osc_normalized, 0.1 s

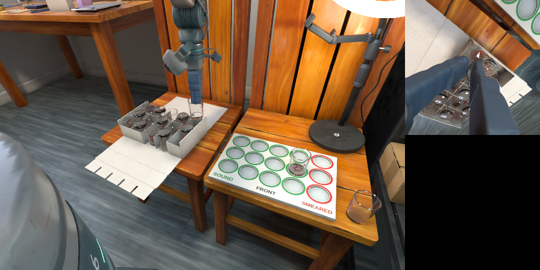R 487 441 558, -5 -8 -100, -57 -81 9, 8. Base. Camera 249 -139 901, 31 72 -62, 90 -44 -7

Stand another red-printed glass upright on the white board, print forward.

[0.094, -0.133, 0.033, 0.004, 0.010, -0.232, 0.87, 0.000, 0.000, 0.000]
